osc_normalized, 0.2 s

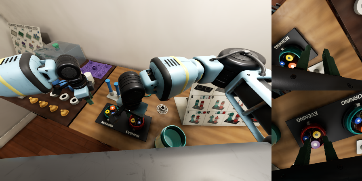R 352 0 111, 0 1 -100, 50 87 0, 29. L 460 222 110, 0 0 -100, 95 30 0, 29. Base. Camera 176 -4 518, 63 -4 -77, -6 -100 0

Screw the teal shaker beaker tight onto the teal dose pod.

[0.000, 0.000, 0.000, 0.000, 0.000, 0.000, 0.48, 0.000, 0.000, 0.000, 0.000, 0.000, 0.000, 0.48, -0.075, 0.036, -0.050]
